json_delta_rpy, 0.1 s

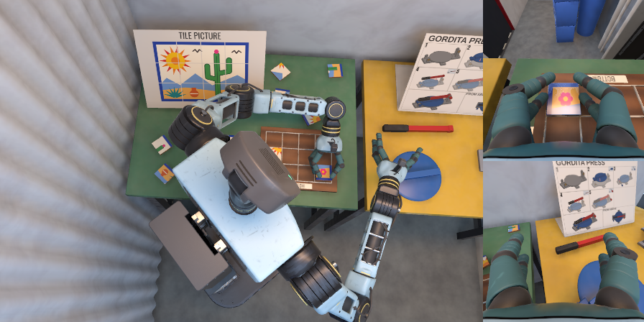R 581 -122 149, 84 48 -26, 50 -87 0, 112, tips 19 -66 131, 19 66 131, -19 66 131, -19 -66 131. L 380 -37 52, -54 -60 -59, -74 67 0, 25, tips 19 22 130, 19 -19 130, -19 -32 131, -19 33 131. Base. Camera -63 -132 1368, 18 22 -96, 78 -62 0

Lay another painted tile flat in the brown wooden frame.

{"left": {"position": {"x": -0.6, "y": -0.4, "z": -0.3}, "rotation": {"roll": -0.1, "pitch": 0.1, "yaw": -0.1}}}
